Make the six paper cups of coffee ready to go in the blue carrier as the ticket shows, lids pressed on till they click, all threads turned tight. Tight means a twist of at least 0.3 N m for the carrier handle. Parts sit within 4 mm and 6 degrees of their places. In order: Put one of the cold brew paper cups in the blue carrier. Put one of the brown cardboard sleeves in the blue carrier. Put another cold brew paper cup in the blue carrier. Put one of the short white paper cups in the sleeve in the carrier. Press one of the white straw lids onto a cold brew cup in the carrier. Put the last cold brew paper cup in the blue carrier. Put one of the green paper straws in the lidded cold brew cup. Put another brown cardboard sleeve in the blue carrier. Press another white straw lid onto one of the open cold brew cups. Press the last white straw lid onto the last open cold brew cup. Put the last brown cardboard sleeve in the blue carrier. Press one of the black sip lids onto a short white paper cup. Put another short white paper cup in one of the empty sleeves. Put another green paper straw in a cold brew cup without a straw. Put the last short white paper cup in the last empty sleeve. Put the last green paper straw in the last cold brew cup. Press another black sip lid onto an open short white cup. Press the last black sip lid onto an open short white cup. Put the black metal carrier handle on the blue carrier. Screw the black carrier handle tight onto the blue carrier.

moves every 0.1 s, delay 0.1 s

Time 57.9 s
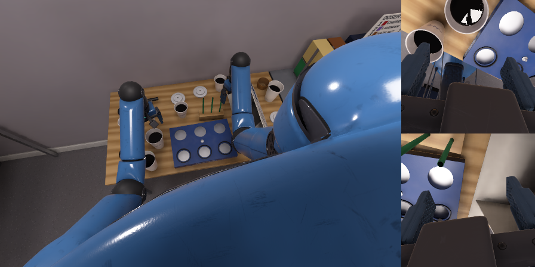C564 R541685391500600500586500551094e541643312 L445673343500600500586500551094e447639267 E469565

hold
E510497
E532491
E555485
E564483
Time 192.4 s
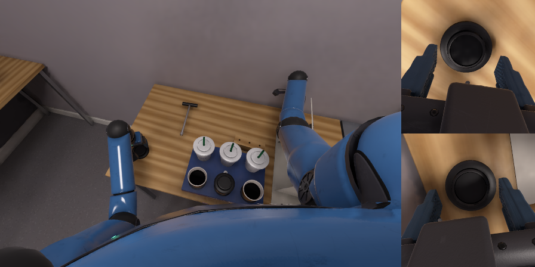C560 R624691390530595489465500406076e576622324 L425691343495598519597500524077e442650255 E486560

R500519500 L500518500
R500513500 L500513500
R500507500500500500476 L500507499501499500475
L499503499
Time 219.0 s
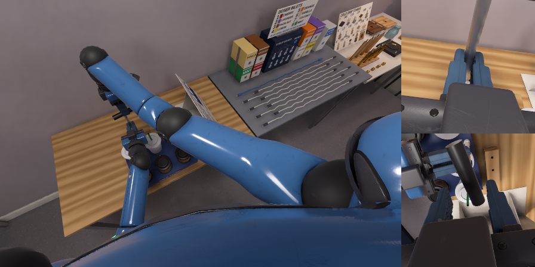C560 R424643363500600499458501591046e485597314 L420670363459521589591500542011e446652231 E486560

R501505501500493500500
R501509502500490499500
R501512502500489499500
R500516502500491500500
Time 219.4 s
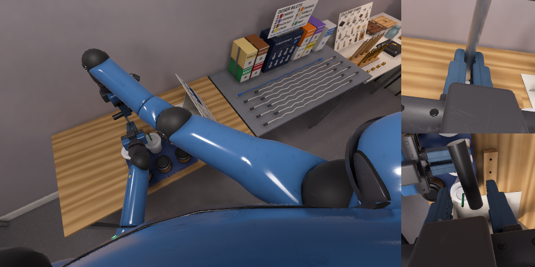C560 R424646364501600499447501585046e485596314 L420670363459521589591500542011e446652231 E486560

R500519501500495500500
R500517500500498500500
R500512500500499500466
R500507500
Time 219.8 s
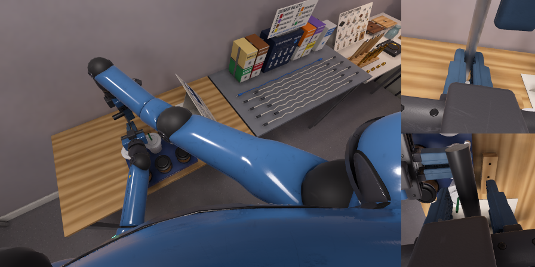C560 R424654364501600499442502581046e485596314 L420670363459521589591500542011e446652231 E486560

hold
hold
hold
hold
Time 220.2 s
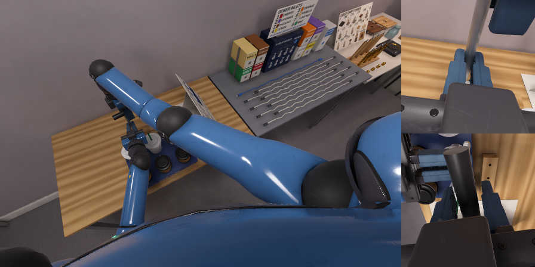C560 R424655364501600499441501581028e485596314 L420670363459521589591500542011e446652231 E486560

hold
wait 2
L500500499500499500525
hold
hold
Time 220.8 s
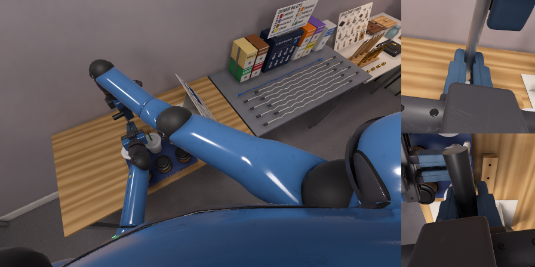C560 R424655364501600499441501581025e485596314 L420670363459521589591500542011e446652231 E486560

L500499499500500500500
hold
L501500499
L504500493
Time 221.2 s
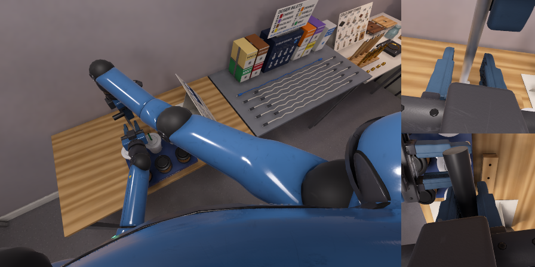C560 R424655364501600499441502581025e485596314 L420670363459521589591500542036e446652231 E486560

L507500486
L510499478
L513499474
L511499477
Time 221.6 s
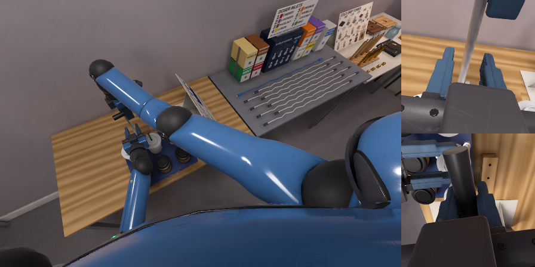C560 R424655364501600499441502581025e485596314 L423670357459521589591500542036e446652225 E486560

L507499483500500500500
L499498488497500498500
R500500499 L490496491493500496500
R502497493498501502500 L483493490489500495500
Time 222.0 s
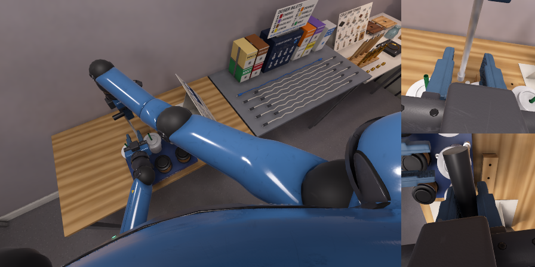C560 R424655364501600499441501581025e485596314 L425670349459523588591500542036e445651218 E486560

R504494485497501504500 L480491488486500494500
R507494474496502506500 L480490486485500493500
R509495464495502508500 L480490486485500493500
R511501459494502509500 L480489485484501493500
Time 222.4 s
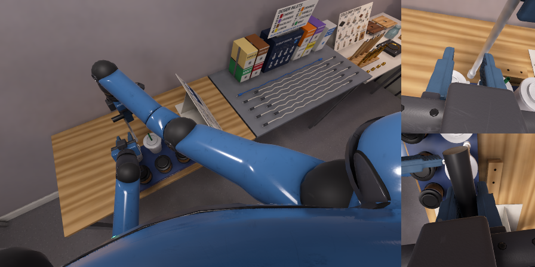C560 R426653358495600496443501582025e490607310 L417667344462544581591500543036e448651217 E486560

R510509457493502509500 L479489485483501493500
R510516463494502507500 L477489484483500493500
R511520473497502503500 L476489484483500492500
R515521487501503498500 L476489484482500492500
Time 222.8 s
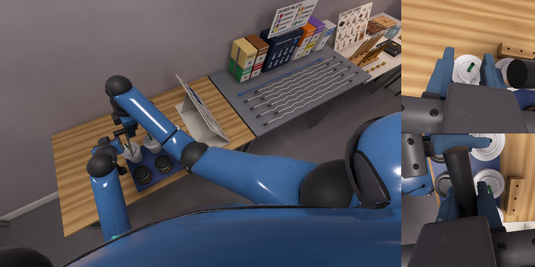C560 R430656341482598488446500584025e499626301 L407662337469566568591500541036e448652226 E486560

R522522503504506494500 L476488483482499492500
R528523514505507491500 L479489484485499493500
R532524521506508489500 L484491488488500495500
R528522520505507490500 L490494493492500497500
